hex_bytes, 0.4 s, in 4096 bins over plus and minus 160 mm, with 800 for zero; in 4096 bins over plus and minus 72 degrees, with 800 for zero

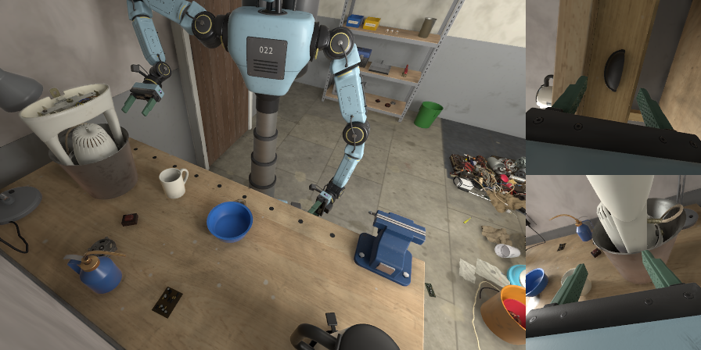R -464 473 812, -27 36 -89, -94 9 33, 84. L 238 824 594, -68 8 -73, 5 100 6, 76. Camera 882, 3 70 72, 100 -5 0

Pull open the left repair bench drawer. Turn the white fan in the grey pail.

80591684175693B7B33C87FF8008008008008004F2
